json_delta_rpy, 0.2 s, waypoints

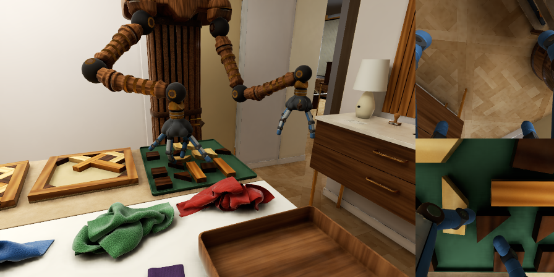R 635 -241 52, -1 0 -100, 64 -77 0, 46, tips 0 -33 179, 146 0 158, 0 33 179, -146 0 158. L 680 392 117, 0 0 -100, 0 -100 0, 195, tips 0 110 179, 110 0 179, 0 -110 179, -110 0 179. Base. Camera 1557 -540 466, -85 41 -32, 43 90 1

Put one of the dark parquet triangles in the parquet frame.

{"right": {"position": {"x": 1.1, "y": -0.3, "z": -11.4}, "rotation": {"roll": 0.0, "pitch": -0.1, "yaw": 0.0}, "thumb": {"thumb_x": 0.0, "thumb_y": 0.7, "thumb_z": 0.0}, "index": {"index_x": -0.5, "index_y": 0.0, "index_z": 0.5}, "middle": {"middle_x": 0.0, "middle_y": -0.3, "middle_z": -0.1}, "ring": {"ring_x": 0.8, "ring_y": 0.0, "ring_z": 0.7}}, "left": {"position": {"x": 0.2, "y": 0.1, "z": -0.2}}, "base": {"forward": 0.0, "left": 0.1, "turn_left": 0.0}}
